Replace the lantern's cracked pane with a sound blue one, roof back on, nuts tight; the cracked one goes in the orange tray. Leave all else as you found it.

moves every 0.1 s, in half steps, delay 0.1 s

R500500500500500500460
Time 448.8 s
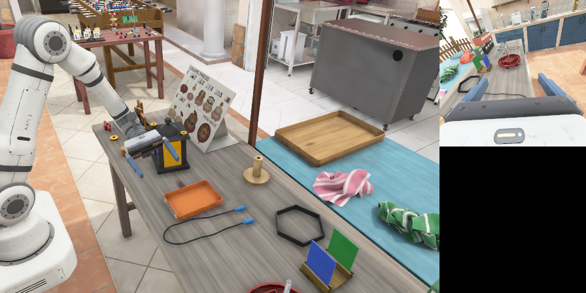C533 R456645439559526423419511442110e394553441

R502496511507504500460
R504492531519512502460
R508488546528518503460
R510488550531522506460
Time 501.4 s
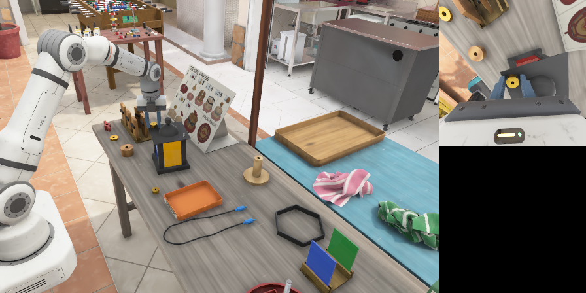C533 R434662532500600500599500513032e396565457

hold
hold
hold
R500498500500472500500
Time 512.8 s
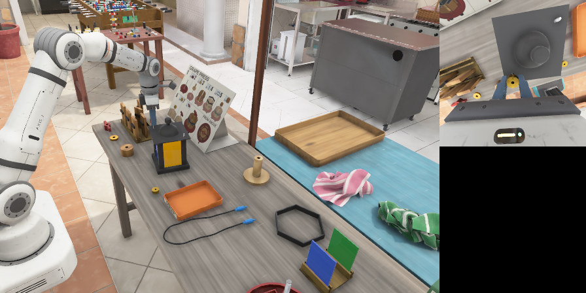C533 R434656531500600500527500404024e395563456

R498448453500536500500
R494462438500538500500
R493478430500538500500
R492492427500538500500
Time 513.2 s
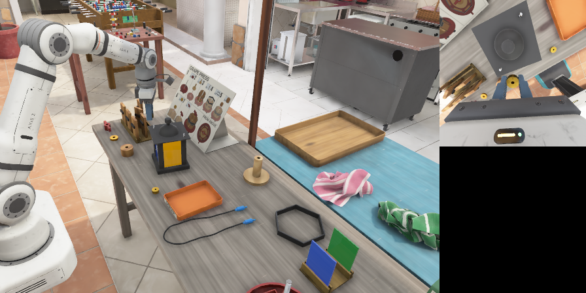C533 R433647521500600500501500400024e392556447

R492504427500536500500
R494514428500536500500
R494524431500536500500
R495534434499538502500
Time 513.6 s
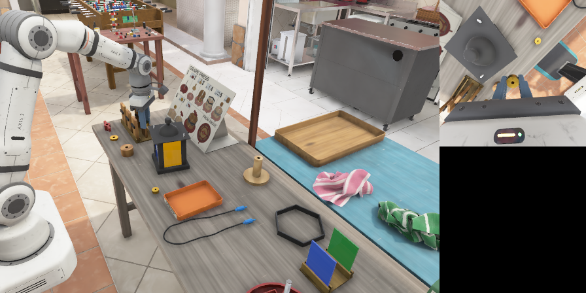C533 R431648506500600501475501403024e388549436

R493540440499538502500
R493546442498536499500
R494552448498536499500
R495558454500536500500
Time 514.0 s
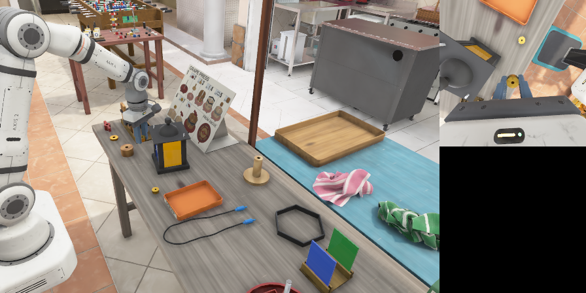C533 R430657493500600500450500414024e387547430

R497562460500536500500
R498564463500536500500
R496566469500538500500
R496568475500538500500
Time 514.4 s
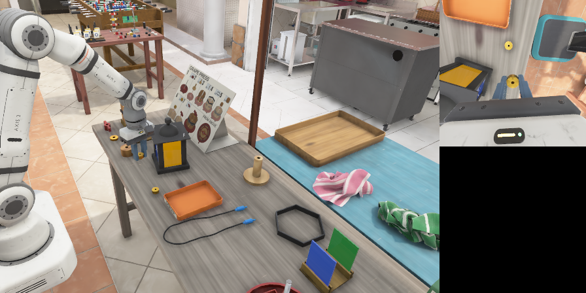C533 R429671485500600500428500430024e389548431

R498572479500536500500
R499572482500536500500
R498572486500536500500
R497572490500536500500
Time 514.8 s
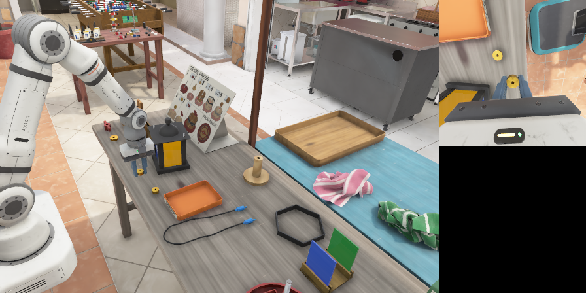C533 R429686481500600500412500452024e395552436

R499568494501534498500
R500562497501530498500
R498544499500518500500
R498526499
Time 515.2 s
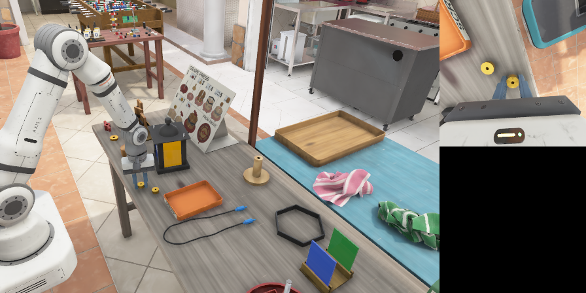C533 R429700480500600500403500474024e402558444

R500510500500502500500
hold
hold
R500500500
hold
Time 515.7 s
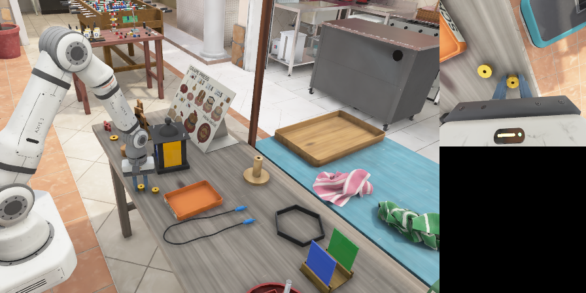C533 R429701480500600500403500476024e403560446

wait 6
R500500500500500500522
hold
hold
hold
hold
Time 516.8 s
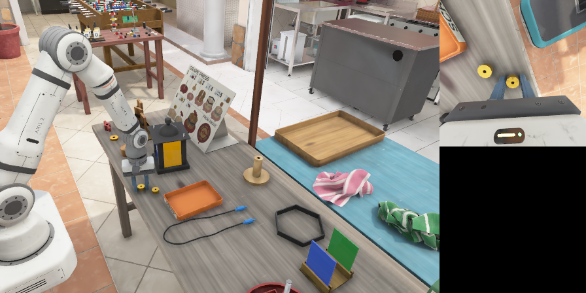C533 R429701480500600500403500476036e403560446

hold
hold
R500484500
R500462500
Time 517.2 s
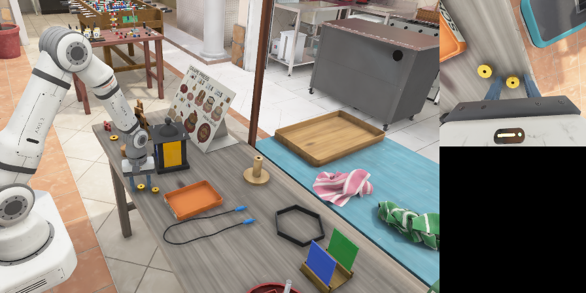C533 R429701480500600499403500476046e403560446

R502434504506508499500
R505410514511522498500
R511396526514530498500
R517394538514532498500
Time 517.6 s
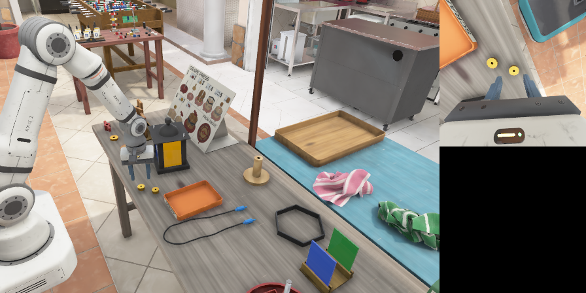C533 R429686482501600505401502485046e397553438

R524400548514534498500
R527404558514534498500
R529408564515534496500
R531410568515532496500
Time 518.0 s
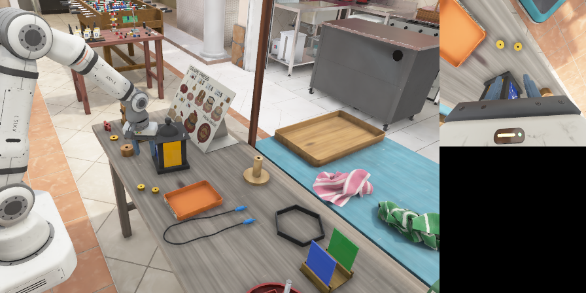C533 R434665492505599514401504510046e389547429

R534416571514532498500
R536420575514532498500
R537428580515534496500
R539434584517534498500
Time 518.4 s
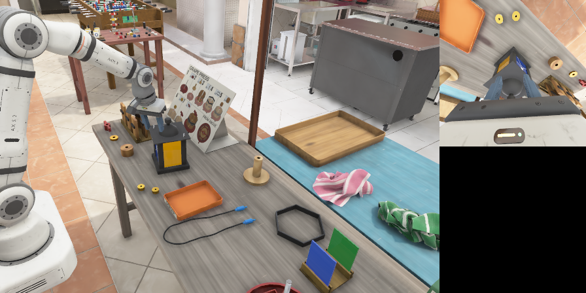C533 R442648507511597522406503533046e388546428

R537450580515530496500
R534472571512524497500
R524500551508516499500
R514522528506512499500
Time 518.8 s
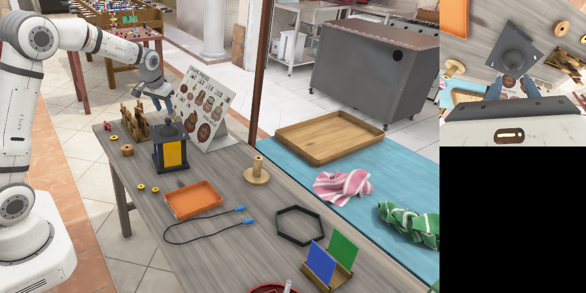C533 R449639523518594528415501552046e390549434

R504526511
R500514503503502500500
hold
hold
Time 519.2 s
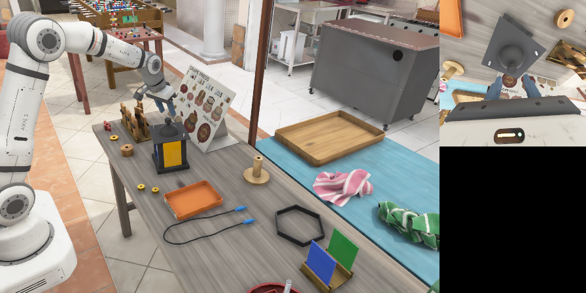C533 R451643526519594530417500555046e392551437

R498502499500500500492
R500522500
R500544500
R502552501
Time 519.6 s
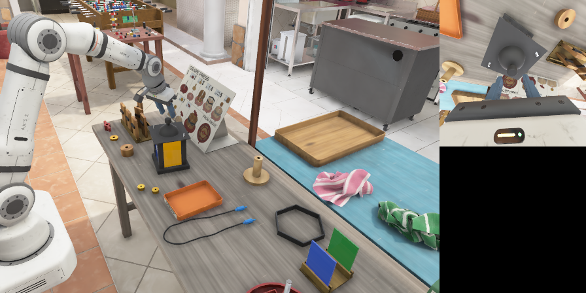C533 R451646525519594530417500555039e392551438

R500542500
R500522500
hold
hold
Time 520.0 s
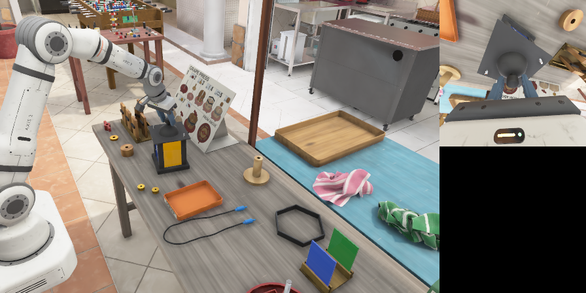C533 R451653526519594530417500556038e394553441

hold
R500500500500500500462
hold
hold
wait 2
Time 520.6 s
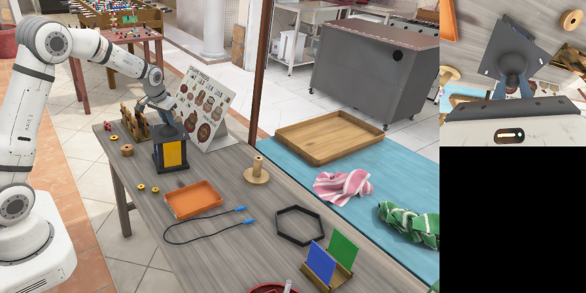C533 R451653526519594530417500556026e394553441

hold
R500490497
R501474498
R504454498501502498500
R511440498501504498500
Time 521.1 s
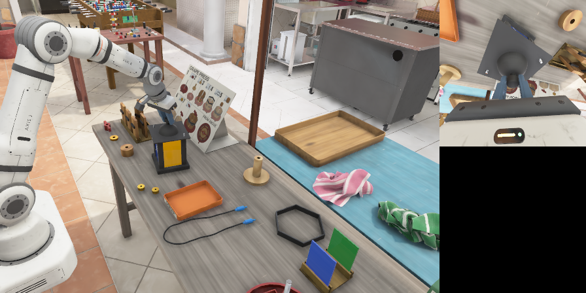C533 R451651525519594529417500555025e394553440

R532432494500506500500
R563434490500510500500
R590446487500512500500
R604468485500514500500
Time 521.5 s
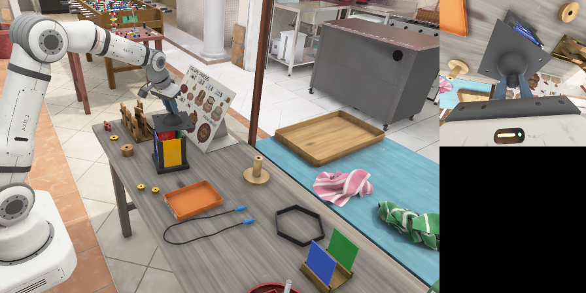C533 R458638524521594529419500559025e394552437

R608496483501514498500
R606522485501514498500
R596546485501514498500
R584568488500514500500
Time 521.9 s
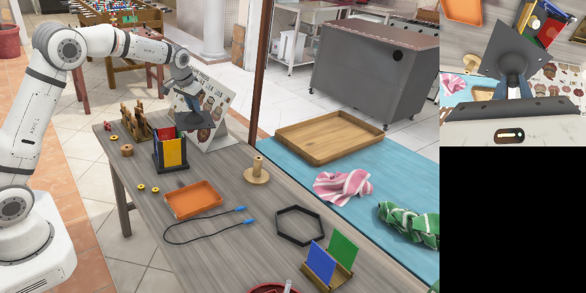C533 R480637521524593527426500567025e405557440

R568584489500512500500
R554594491500512500500
R540600493501514498500
R529606494501514498500
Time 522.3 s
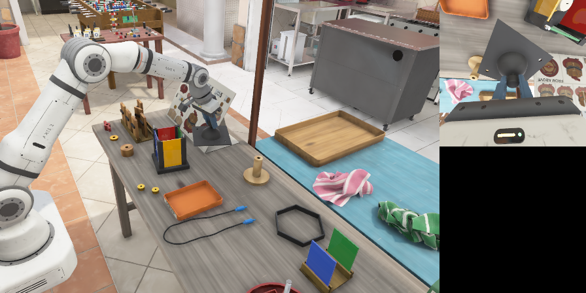C533 R495653519526594524432499573025e416567445

R519608494500514500500
R512610497500512500500
R507600498500512500500
R503582500500510500500
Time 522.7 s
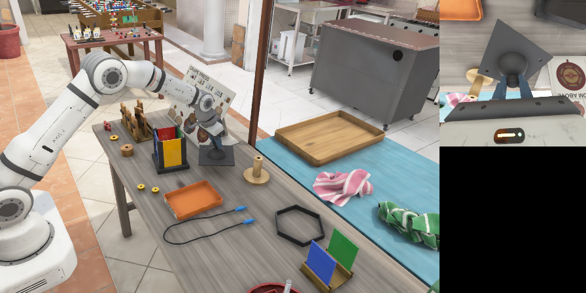C533 R500676518528593522440500580025e424577450

R500558500500506500500
R498536499
R498518499
R498504499
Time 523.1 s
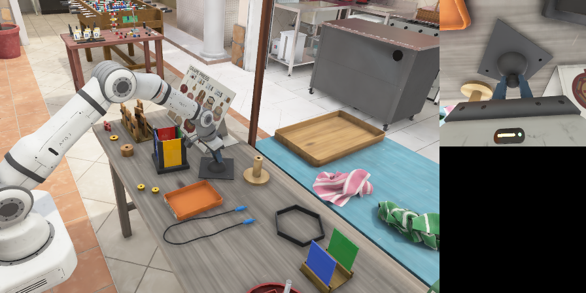C533 R501690518529594520444500583025e427584454

hold
hold
R500498500500500500500
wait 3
R500500500500500500517
hold
hold
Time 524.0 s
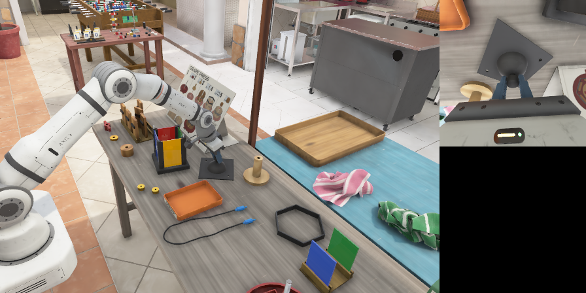C533 R501690518529593520444500583025e427584454

hold
hold
hold
R498492499
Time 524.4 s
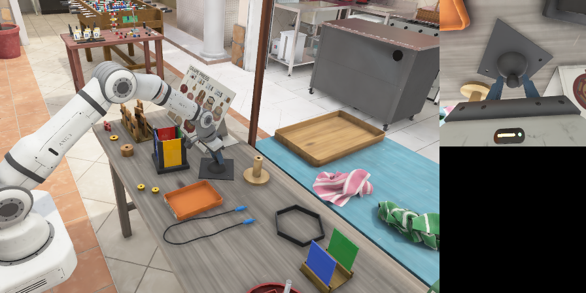C533 R501690518529593520444500583042e427584454

R498472499
R497452498500506503500
R494444498502518507500
R488444499503528512500
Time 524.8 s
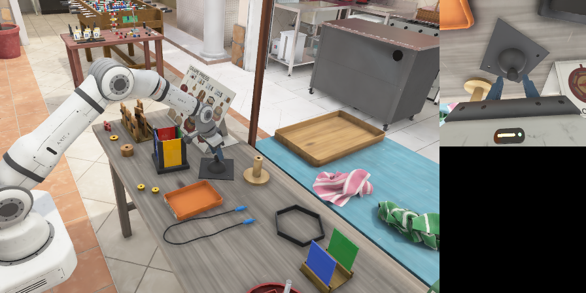C533 R501684517529594520447499585042e426581453

R483444500504534515500
R476446499505536516500
R470450500505536516500
R467452500505534516500
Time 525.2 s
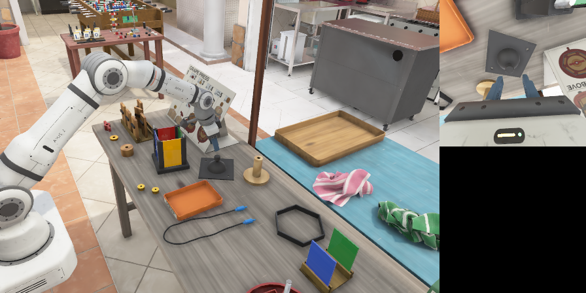C533 R497673517523596517469491595042e423576451

R462456501505534516500
R457458500505536516500
R454460501505536516500
R453462502504534515500
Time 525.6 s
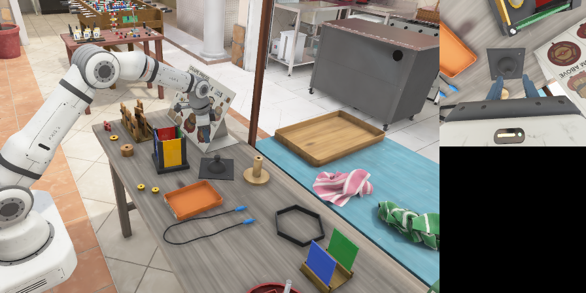C533 R488663518516598516496485599042e419571449

R452466501504534515500
R449468502505534516500
R449470502505536516500
R448470503505536516500
